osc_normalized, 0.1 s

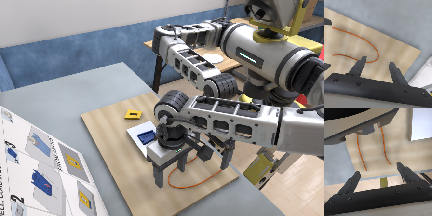R 344 151 55, 0 0 -100, 15 -99 0, 103. L 478 170 56, 0 -1 -100, 97 24 0, 65. Base. Camera 667 510 555, -35 -72 -60, -90 44 -1

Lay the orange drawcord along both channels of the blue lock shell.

[0.000, 0.000, -0.050, 0.000, 0.000, 0.000, -0.87, 0.000, 0.003, -0.053, 0.007, -0.001, 0.007, 0.55, 0.000, 0.000, 0.000]
